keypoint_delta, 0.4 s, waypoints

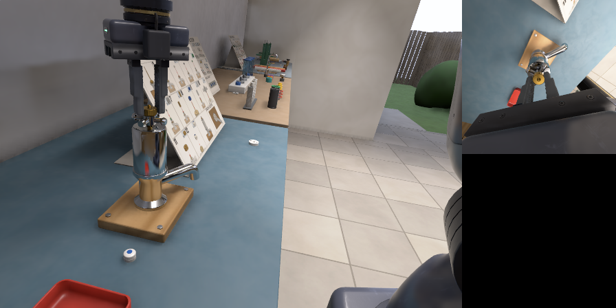R -117 129 435, 1 100 0, 82 0 57, 23. Camera 1194, 4 42 91, 99 -11 0

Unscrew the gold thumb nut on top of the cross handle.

R499500502532500504464500496
